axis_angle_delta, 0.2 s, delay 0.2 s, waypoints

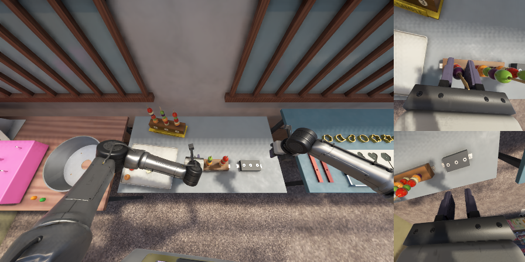R 436 -354 318, 0 0 -100, 0 -100 0, 24. L 405 35 205, 63 1 -78, 2 -100 0, 25. Base. Head 6 64. Camera 221 6 940, 43 4 -90, 10 -99 0

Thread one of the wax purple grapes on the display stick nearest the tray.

right position: 0.0 0.1 0.0; rotation: 0.25 -0.75 -0.61 0.4
left position: -0.1 0.0 -2.9; rotation: -0.84 0.25 -0.49 0.2; gripper: 2.0
base: 0.0 0.0 0.0
head: 0.1 0.0
